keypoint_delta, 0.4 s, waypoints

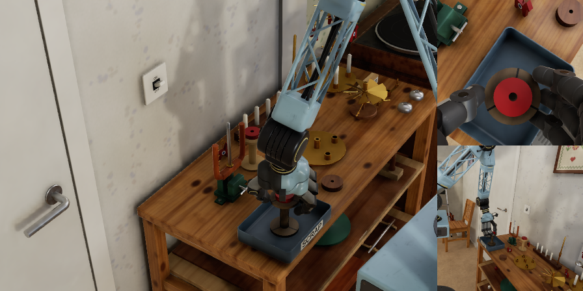R 103 1116 1298, 4 90 43, 99 0 -10, 65, tips 0 -42 176, 30 35 177, 0 46 178, -30 35 177. Camera 1223, -3 59 80, 100 4 0

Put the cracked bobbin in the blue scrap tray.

R500501500464500504536500496t500475499i500509501m500514500r500509501
